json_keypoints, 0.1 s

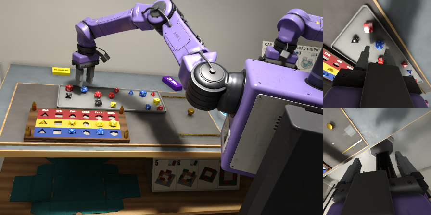R 358 20 1113, 0 0 -100, 0 -100 0, 94. L 425 682 920, 0 0 -100, 87 -50 0, 40. Base. Camera -661 319 1519, 86 3 -50, 15 -97 19
{"right": {"points": [358.1, 19.5, 1233.4, 358.0, 76.7, 1113.5, 358.0, -37.3, 1113.3]}, "left": {"points": [425.6, 682.2, 1040.2, 451.4, 666.9, 920.2, 399.4, 696.7, 920.2]}, "base": [0.0, 0.0, 0.000]}

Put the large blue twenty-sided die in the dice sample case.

{"right": {"points": [357.6, 19.0, 1233.5, 357.5, 76.1, 1113.6, 357.5, -37.9, 1113.5]}, "left": {"points": [434.5, 684.0, 1034.9, 462.1, 670.2, 915.1, 408.9, 697.8, 914.7]}}
